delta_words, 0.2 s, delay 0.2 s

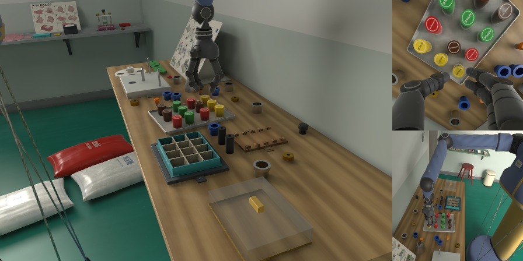R 18 380 1119, 0 100 0, -84 0 55, 34, tips 0 -29 177, 15 27 178, -15 27 178. Camera 460, -2 45 89, 100 4 0

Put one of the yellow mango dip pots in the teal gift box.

R down 28 near 1 tipaway 0 close 1t500500500i500500500m500499500
